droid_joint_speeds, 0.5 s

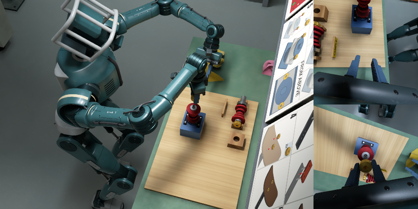R joints 113 19 -95 79 -68 97 -141, 485 -60 1097, -1 -1 -100, -37 93 -1, 30. L joints 92 42 -88 81 122 -82 110, 502 138 1003, -17 -52 -84, -95 32 0, 31. Torso joints 371. Base. Camera 558 -1147 2521, -13 58 -80, 99 16 -4

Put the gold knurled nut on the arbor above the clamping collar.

[-0.06, 0.03, -0.02, 0.09, -0.04, -0.07, 0.05, 0.81, 0.00, 0.00, 0.00, 0.00, 0.00, 0.00, 0.00, 0.72, 0.000, 0.000, 0.000, 0.000]
